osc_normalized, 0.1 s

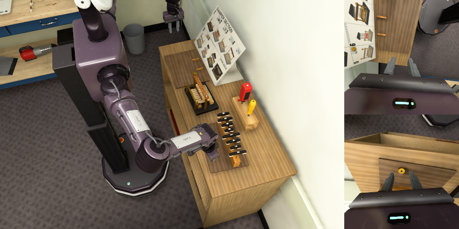R 426 -400 59, 21 4 -98, -20 98 0, 42. L 447 333 261, 0 0 -100, -100 -6 0, 33. Base. Camera 149 -869 1229, 11 54 -83, 96 -26 -4

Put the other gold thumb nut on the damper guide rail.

[0.013, -0.001, -0.054, 0.000, 0.000, 0.000, 0.23, 0.000, 0.000, 0.000, 0.000, 0.000, 0.000, 0.39, 0.000, 0.000, 0.000]
